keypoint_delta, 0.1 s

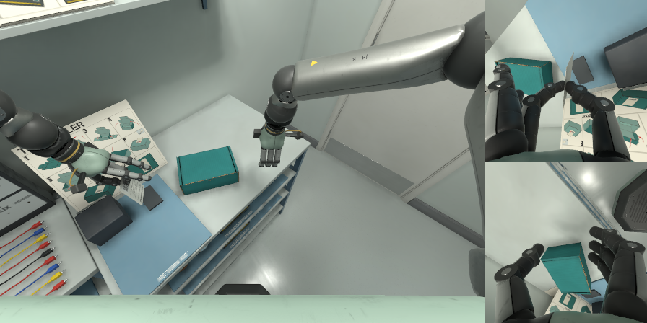R 84 533 457, -6 98 20, 4 21 -98, 70, tips 0 -44 145, 23 43 147, 0 43 146, -23 43 147. L -357 501 312, 32 95 7, -93 33 -19, 0, tips 0 7 143, 23 -87 141, 0 -6 146, -23 -78 145. Base. Head 0 52. Camera 1560, 0 79 61, 100 0 0

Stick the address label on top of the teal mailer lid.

R490497516486497498500500509t500500500i500500500m500500500r500500500 L525507504512495523516488534t500491496i500499500m500518490r500500500 B500500500
